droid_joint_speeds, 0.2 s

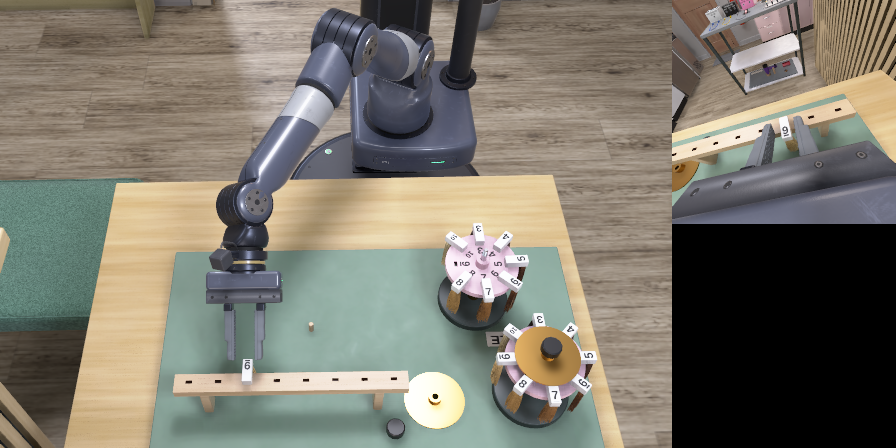R joints 29 54 43 44 36 126, 782 -290 130, 85 0 -53, 0 -100 0, 30. Torso joints 268. Base. Camera 1304 -160 1144, -60 1 -80, 1 100 0

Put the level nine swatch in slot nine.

[-0.04, 0.16, -0.15, 0.03, -0.06, 0.00, 0.78, 0.000, 0.000, 0.000, 0.00]
